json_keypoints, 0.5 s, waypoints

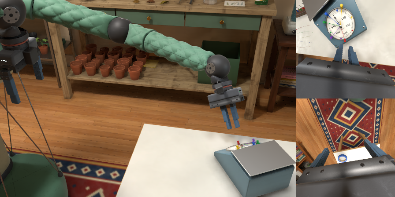R 540 -346 340, 0 0 -100, 0 100 0, 110. L 1101 -76 79, 35 -52 -77, -86 14 -49, 18. Camera 1033 -974 783, -21 80 -56, 97 23 -3
{"right": {"points": [540.4, -346.3, 459.7, 540.1, -411.0, 339.5, 540.1, -281.0, 339.8]}, "left": {"points": [1059.1, -13.1, 172.4, 1085.2, -73.2, 70.1, 1117.8, -78.7, 88.7]}}

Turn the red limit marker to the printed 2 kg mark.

{"right": {"points": [540.3, -346.0, 459.7, 540.2, -410.8, 339.6, 540.1, -280.8, 339.8]}, "left": {"points": [1068.4, -28.0, 157.1, 1094.5, -88.1, 54.9, 1127.1, -93.6, 73.4]}}
